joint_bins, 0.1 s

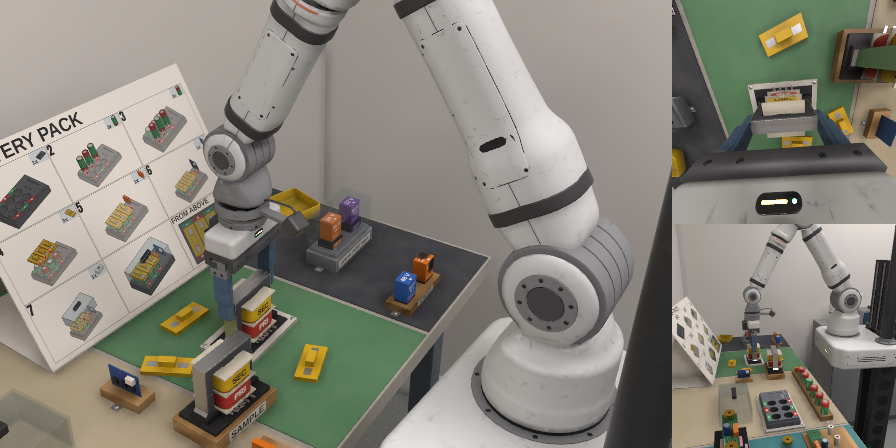R joints -3 28 125 -1 27 -1, 485 22 75, 1 -1 -100, -9 100 -1, 84. Torso joints 555. Base. Camera -185 771 820, 48 -69 -54, -81 -58 2

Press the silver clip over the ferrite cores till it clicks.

128 129 128 128 127 128 172 128 128 128 128
